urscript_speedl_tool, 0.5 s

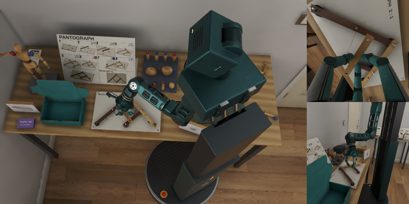R -157 1454 585, -6 100 -4, 81 8 57, 21, tips 0 -22 153, 14 8 152, -15 9 152. Base. Camera 2328, 0 92 40, 100 0 0

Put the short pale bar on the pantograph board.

speedl(in_tool([0.016, -0.049, 0.039, -0.14, -0.01, -0.15]), a=5)
rq_move(245)
set_thumb([0.000, 0.000, 0.000])
set_index([0.000, 0.000, 0.000])
set_middle([0.000, 0.000, 0.000])
set_base([0.000, 0.000, 0.000])
